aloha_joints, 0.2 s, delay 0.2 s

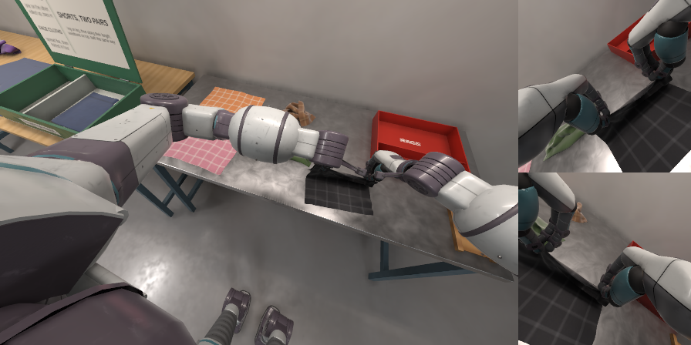R joints 70 58 -72 118 34 -59 55, 650 -202 82, 3 1 -100, 97 22 3, 0, tips 21 58 149, 31 67 154, 6 65 153. L joints 80 31 -86 116 25 -85 83, 622 -37 91, 3 -1 -100, -100 5 -3, 0, tips 21 -54 151, 29 -72 154, 6 -66 152. Torso joints 512. Base. Head 24 57. Camera 156 28 670, 49 22 -84, 41 -91 0
[1.397, 0.544, -1.505, 2.028, 0.438, -1.478, 1.446, 0.00, 0.021, -0.054, 0.151, 0.029, -0.072, 0.154, 0.006, -0.066, 0.152, 1.214, 1.020, -1.265, 2.054, 0.596, -1.027, 0.954, 0.00, 0.021, 0.058, 0.149, 0.031, 0.067, 0.154, 0.006, 0.065, 0.153, 0.512, 0.000, 0.000, 0.000, 0.421, 1.001]

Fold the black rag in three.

[1.370, 0.541, -1.534, 2.114, 0.319, -1.554, 1.518, 0.00, 0.025, -0.079, 0.139, 0.029, -0.052, 0.146, 0.006, -0.060, 0.150, 1.171, 1.086, -1.274, 2.142, 0.470, -0.972, 1.030, 0.00, 0.025, 0.078, 0.140, 0.029, 0.049, 0.145, 0.006, 0.060, 0.149, 0.512, 0.000, 0.000, 0.000, 0.420, 1.001]
